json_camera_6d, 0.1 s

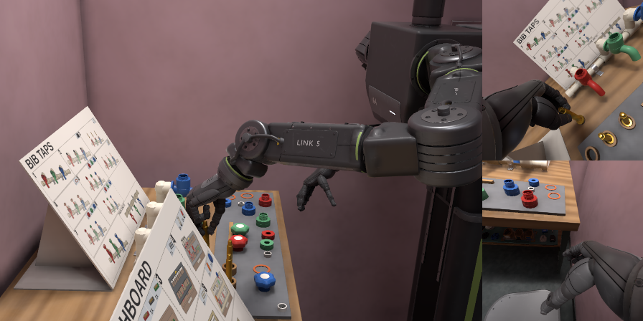R 216 128 1451, 6 97 -22, -89 15 43, 81, tips 13 -10 103, 18 89 104, 3 90 105, -11 90 102, -24 88 86. L -64 125 932, -2 94 34, 99 6 -11, 3, tips 13 -31 104, 20 -49 105, 5 -46 105, -9 -36 47, -18 -34 43. Camera 570, 3 -94 -33
{"right": {"position": [0.216, 0.128, 1.451], "rotation": [-0.455, -0.172, -0.874, -0.888, 0.155, 0.432], "gripper": 0.081, "thumb": [0.013, -0.010, 0.103], "index": [0.018, 0.089, 0.104], "middle": [0.003, 0.090, 0.105], "ring": [-0.011, 0.090, 0.102], "little": [-0.024, 0.088, 0.086]}, "left": {"position": [-0.064, 0.125, 0.932], "rotation": [0.125, -0.331, 0.935, 0.992, 0.063, -0.110], "gripper": 0.003, "thumb": [0.013, -0.031, 0.104], "index": [0.020, -0.049, 0.105], "middle": [0.005, -0.046, 0.105], "ring": [-0.009, -0.036, 0.047], "little": [-0.018, -0.034, 0.043]}}

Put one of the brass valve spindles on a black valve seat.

{"right": {"position": [0.216, 0.128, 1.451], "rotation": [-0.455, -0.173, -0.873, -0.888, 0.156, 0.432], "gripper": 0.081, "thumb": [0.013, -0.010, 0.103], "index": [0.018, 0.089, 0.104], "middle": [0.003, 0.090, 0.105], "ring": [-0.011, 0.090, 0.102], "little": [-0.024, 0.088, 0.086]}, "left": {"position": [-0.105, 0.072, 0.960], "rotation": [-0.001, -0.346, 0.938, 1.000, 0.019, 0.008], "gripper": 0.001, "thumb": [0.013, -0.043, 0.101], "index": [0.019, -0.043, 0.103], "middle": [0.005, -0.041, 0.103], "ring": [-0.009, -0.036, 0.047], "little": [-0.018, -0.034, 0.043]}}
